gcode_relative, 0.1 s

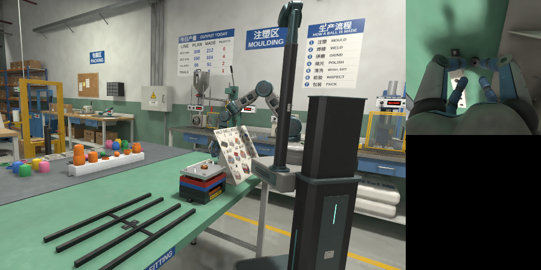R 449 272 867, 1 12 -99, -100 4 0, 44, tips 0 -32 158, 32 0 158, 0 32 158, -31 0 157. Base. Camera -894 746 1207, 95 -26 -15, -26 -97 5

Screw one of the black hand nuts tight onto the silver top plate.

G91 G1 X0.0 Y0.0 Z-7.0 A0.0 B0.0 C0.0 S46.4
